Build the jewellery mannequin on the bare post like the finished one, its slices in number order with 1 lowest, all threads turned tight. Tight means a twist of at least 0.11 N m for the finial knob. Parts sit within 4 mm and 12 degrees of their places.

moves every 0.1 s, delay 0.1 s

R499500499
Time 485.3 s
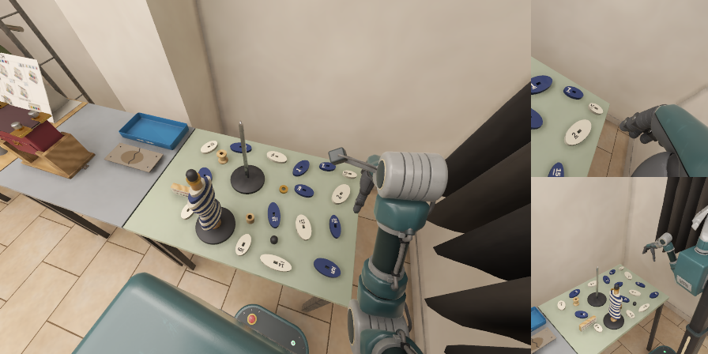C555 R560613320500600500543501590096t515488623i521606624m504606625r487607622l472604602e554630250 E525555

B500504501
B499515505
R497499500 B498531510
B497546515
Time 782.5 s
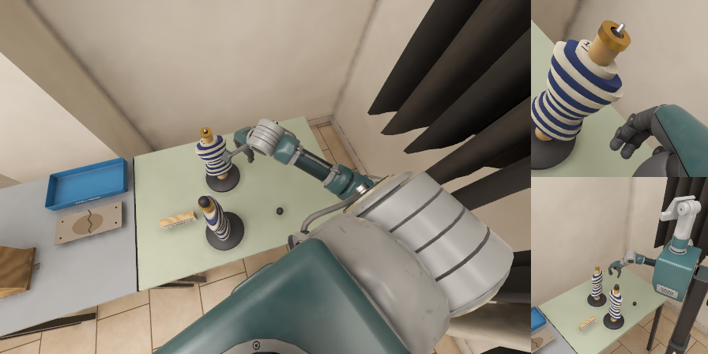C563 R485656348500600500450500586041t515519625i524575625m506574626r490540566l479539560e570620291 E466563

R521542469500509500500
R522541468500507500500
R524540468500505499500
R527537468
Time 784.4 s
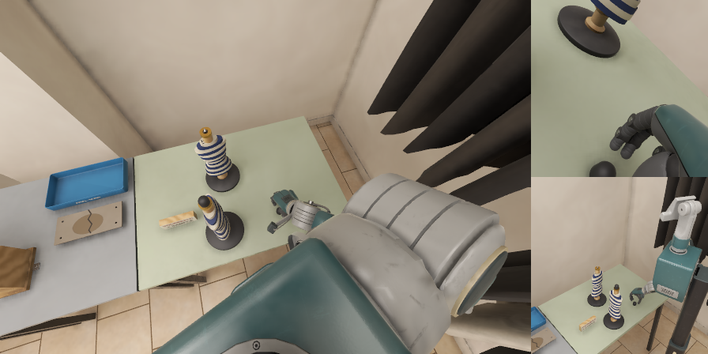C563 R515701317500600500455500589041t515519625i524575625m506574626r490540566l479539560e587616254 E466563

R500500501
hold
hold
R499508500
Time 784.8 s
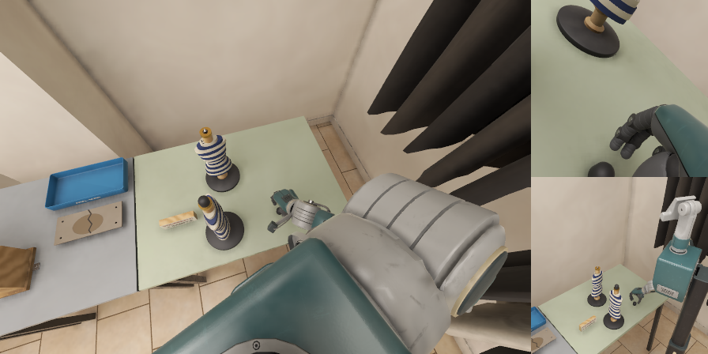C563 R515701318500600500455500589041t515519625i524575625m506574626r490540566l479539560e587616255 E466563

R499516501t500504500i500497500m500497500
R499518501t500506500i500495500m500494500
R499514501
R500508499t500505500i500495500m500494500
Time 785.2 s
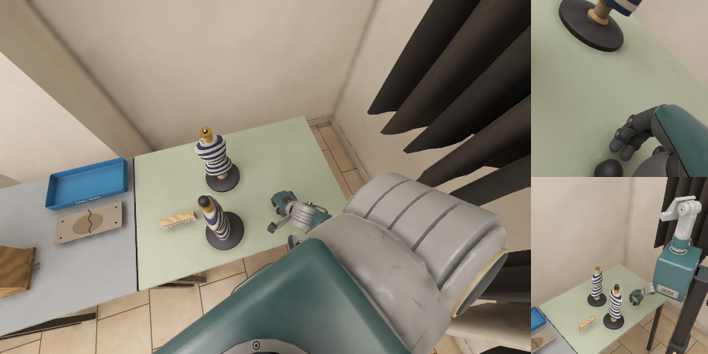C563 R515707318500600500455500589033t515523625i524571625m506570626r490540566l479539560e585618255 E466563

R499503499t500505500i500495500m500494500
Rt500505500i500495500m500494500
Rt500506500i500495500m500494500
R500501500t500500499i500495500m500499499
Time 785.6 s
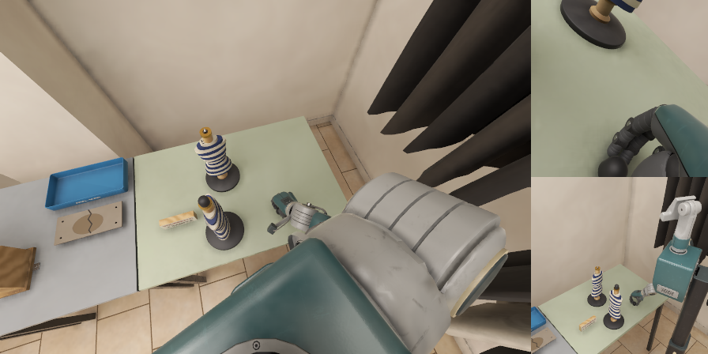C563 R515708318500600500455500589023t515527625i524566625m506565626r490540566l479539560e584619254 E466563

Rt500503499i499500500m500498499
Rt500510497i499498499m500495498r500500499l500500499
Rt501517496i499496499m500492498r500500497l501500497
Rt501521494i499492497m500490496
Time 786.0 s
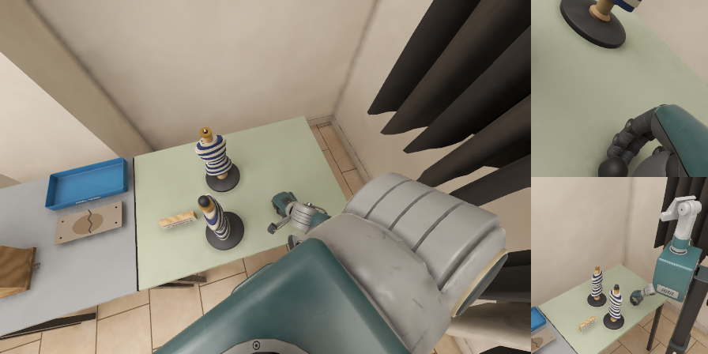C563 R515709318500600500455500589022t515528624i524565625m506564626r490540566l479539559e584619255 E466563

Rr500500497
R499498500t501519495m499490496r500500497l501500497
R497488500
R495476501r500500497
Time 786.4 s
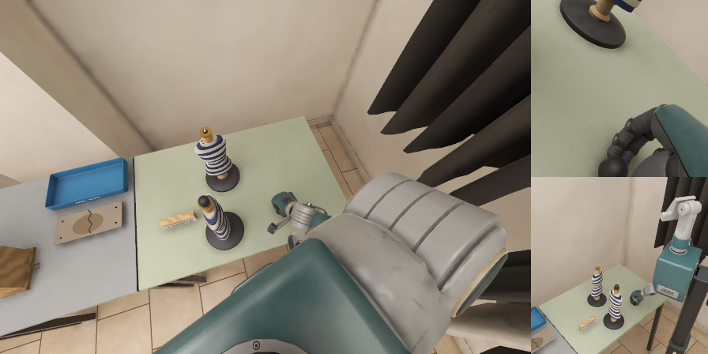C563 R515707318500600500455500589020t516529625i524564625m506564626r490540561l479539555e584618255 E466563

R488463504500501500500i499492498r500500497l500500498
R480456507500503500500
R471454510500503500500e496503513
R466456512500503500500r499501498l500501498e489508517
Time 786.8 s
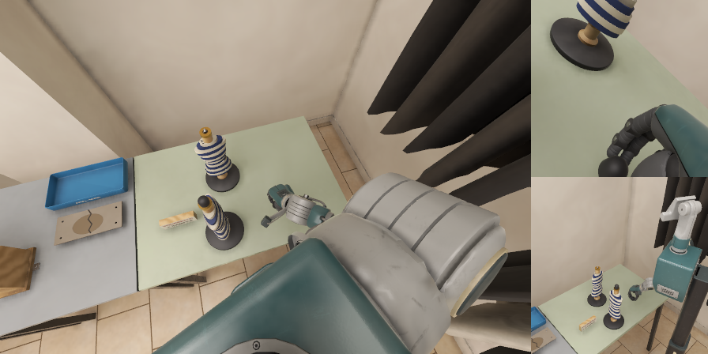C563 R509693320500600500457500590020t516529625i524564625m506564626r491540559l479539553e586617256 E466563

R464458514
R464459515500500500500
R466459517500497500500
R468457518500495500500r500502499l500501499
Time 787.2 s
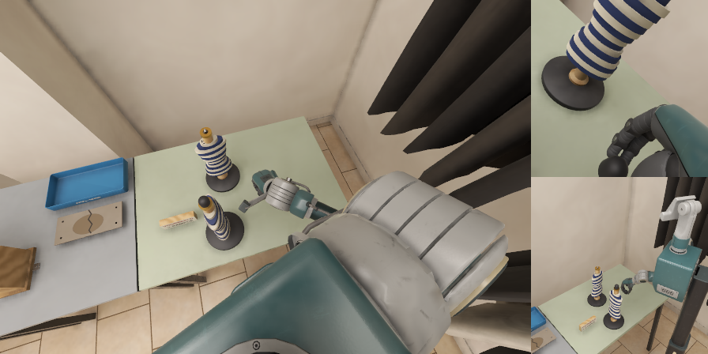C563 R496676326500600500458500591020t516529625i524564625m506564626r490540557l479540552e580621263 E466563

R471456518500494500500
R472455518500493500500
R473454518500491500500
R473454518500490500500
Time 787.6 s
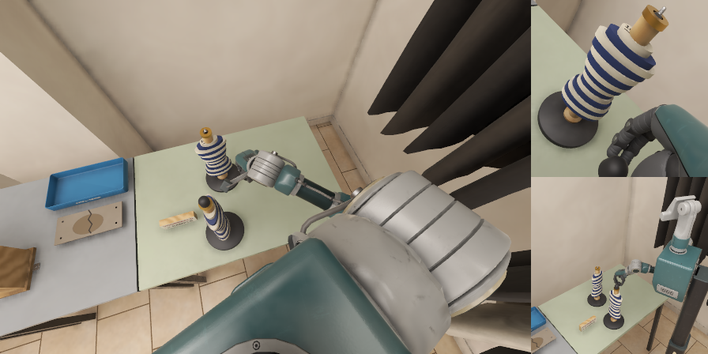C563 R484658334500600500450500587020t516529625i524564625m506564626r490542556l478541551e572624277 E466563

R473454519500491500500
R473455519500491500500
R471456521500491500500
R470458522500492501500
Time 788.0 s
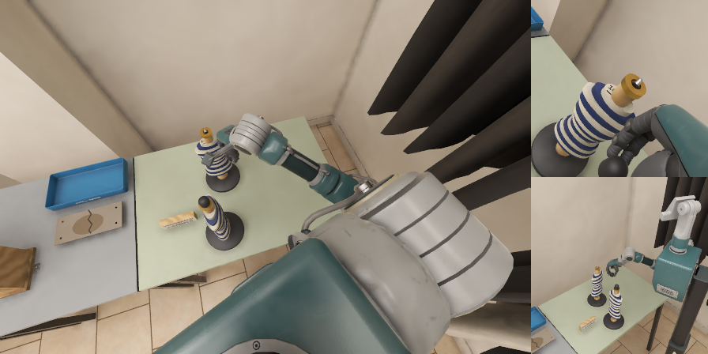C563 R473640342500600500439500579020t516529625i524564625m506564626r490542556l478541551e561623293 E466563

R468462524500493501500
R468467524501494500500
R470477522501496500500
R474486519500497501500
